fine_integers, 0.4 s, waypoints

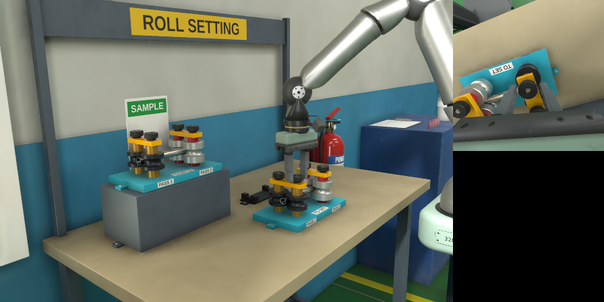R 238 -380 983, 0 0 -100, 97 -24 0, 42. Base. Camera 1135 193 1272, -72 -66 -20, -67 74 -3
23766,-37962,98310,-24665,-19404,-18,4183,0,0,0

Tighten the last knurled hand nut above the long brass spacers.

23700,-37892,98362,-28402,-13315,-25,41,-50,1,0
